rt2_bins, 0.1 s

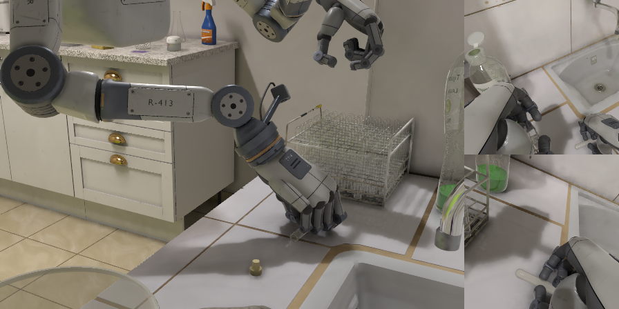R 475 -112 -3, 2 27 -96, 99 -11 -1, 1, tips 18 34 106, 18 57 108, 6 44 67, -10 42 60, -22 41 55. L 471 -12 215, -6 -42 -91, -99 12 0, 11, tips 18 -28 106, 17 -65 108, 6 -43 74, -9 -40 66, -21 -39 60. Camera 699 -798 358, -44 84 -33, 88 47 1

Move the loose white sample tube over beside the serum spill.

0 128 128 128 128 128 128 243 128 126 128 128 130 128 128 128 128 128 128 128 128 128 128 128 128 128 128 128 128 225 128 128 128 128 128 128 128 128 128 128 128 128 128 128 128
